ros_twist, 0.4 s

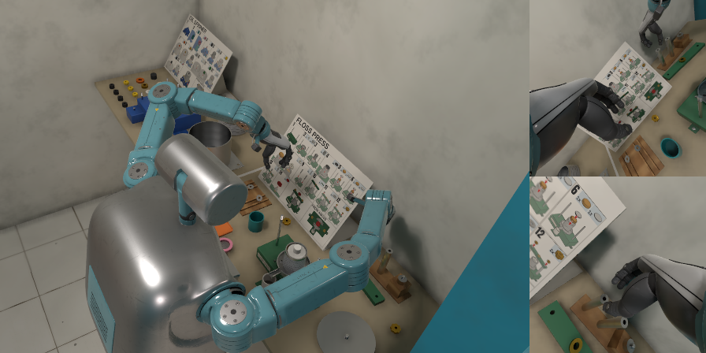R 727 -75 165, -1 0 -100, 98 20 -1, 38, tips 15 20 125, 24 73 125, 6 73 125. L 507 216 288, -1 -1 -100, -98 19 0, 34, tips 15 -22 125, 24 -71 125, 6 -71 125. Base. Camera -200 -653 1264, 45 58 -68, 84 -53 10

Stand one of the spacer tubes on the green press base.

right_twist: {linear: {x: 0.002, y: 0.003, z: -0.035}, angular: {x: 0.01, y: 0.00, z: 0.12}}
right_gripper: {position: 0.038}
right_thumb: {thumb_x: 0.000, thumb_y: 0.000, thumb_z: 0.000}
right_index: {index_x: 0.000, index_y: 0.000, index_z: 0.000}
right_middle: {middle_x: 0.000, middle_y: 0.000, middle_z: 0.000}
left_twist: {linear: {x: 0.000, y: 0.000, z: 0.000}, angular: {x: 0.00, y: 0.00, z: 0.00}}
left_gripper: {position: 0.034}
left_thumb: {thumb_x: 0.000, thumb_y: 0.000, thumb_z: 0.000}
left_index: {index_x: 0.000, index_y: 0.000, index_z: 0.000}
left_middle: {middle_x: 0.000, middle_y: 0.000, middle_z: 0.000}
cmd_vel: {linear: {x: 0.000, y: 0.000}, angular: {z: 0.000}}
